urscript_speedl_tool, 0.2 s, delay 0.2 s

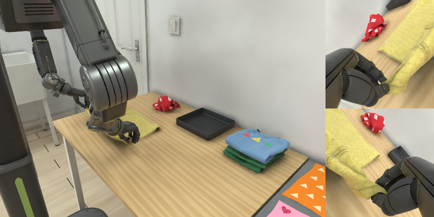R -134 487 762, 12 98 18, 54 -22 82, 0, tips 15 40 101, 19 50 105, 3 48 104, -11 44 103, -23 46 92. L -402 486 1084, 21 97 8, -92 22 -33, 0, tips 16 -39 101, 17 -52 106, 3 -47 104, -11 -43 102, -24 -45 92. Base. Camera 1311, 0 42 91, 100 1 0

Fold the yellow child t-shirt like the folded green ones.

speedl(in_tool([0.020, -0.069, 0.033, 0.08, 0.01, 0.00]), a=5) # right
rq_move(255) # right
set_thumb([0.000, 0.000, 0.000]) # right
set_index([0.000, 0.000, 0.000]) # right
set_middle([0.000, 0.000, 0.000]) # right
set_ring([0.000, 0.000, 0.000]) # right
set_little([0.000, 0.000, 0.000]) # right
speedl(in_tool([0.023, 0.066, 0.031, -0.10, 0.00, 0.00]), a=5) # left
rq_move(255) # left
set_thumb([0.000, 0.000, 0.000]) # left
set_index([0.000, 0.000, 0.000]) # left
set_middle([0.000, 0.000, 0.000]) # left
set_ring([0.000, 0.000, 0.000]) # left
set_little([0.000, 0.000, 0.000]) # left
set_base([0.000, 0.000, 0.00])
